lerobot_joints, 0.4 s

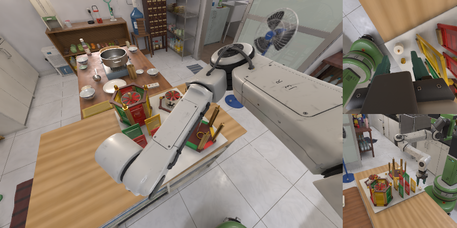R joints 24 85 -113 137 69 -78 41, 632 210 941, 0 0 -100, 97 -26 0, 50. Torso joints 492. Base. Camera 508 158 1407, 54 -31 -78, -49 -87 0
{"j1.pos": 24.4, "j2.pos": 85.3, "j3.pos": -113.4, "j4.pos": 136.9, "j5.pos": 69.1, "j6.pos": -77.8, "j7.pos": 40.7, "grip.pos": 54, "t1.pos": 491.9, "forward.pos": 0.0, "left.pos": 0.0, "turn_left.pos": 0.0}

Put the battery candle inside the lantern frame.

{"j1.pos": 24.0, "j2.pos": 83.5, "j3.pos": -116.3, "j4.pos": 135.7, "j5.pos": 66.0, "j6.pos": -76.9, "j7.pos": 41.0, "grip.pos": 54, "t1.pos": 489.0, "forward.pos": 0.1, "left.pos": -0.1, "turn_left.pos": 0.0}
